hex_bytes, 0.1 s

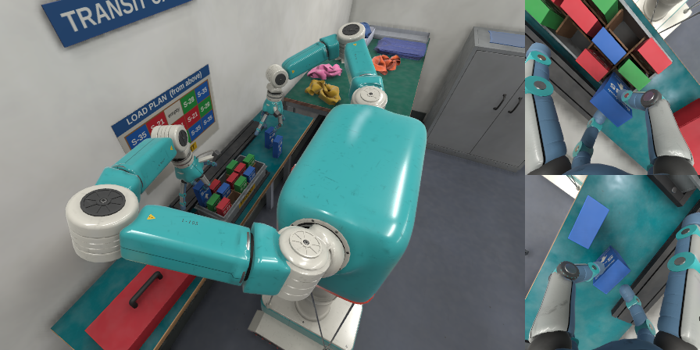R 21 648 887, -11 98 -13, -78 -1 63, 31, tips 0 -22 123, 92 0 112, 0 22 123, -94 0 110. L -207 610 535, 14 98 12, 88 -7 -47, 19, tips 0 17 123, 86 0 116, 0 -16 123, -87 0 116. Base. Camera 744, -1 73 69, 100 2 0

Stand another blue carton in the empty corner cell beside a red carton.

7F87FD841800800800BD38008008008138007F08008008008008008007DD7FF8B0800800800F6A800800800800800800800800800800800800800800800
